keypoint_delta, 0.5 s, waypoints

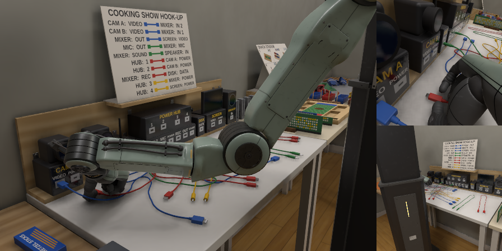R -253 423 793, -35 90 27, 52 -5 85, 11, tips 22 35 129, 23 78 130, 8 52 89, -13 48 80. Base. Camera 426, 0 27 96, 100 1 0

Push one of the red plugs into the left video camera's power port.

R500504501503499502498500494t500502500i500498500m500500500r500500500 B500500500
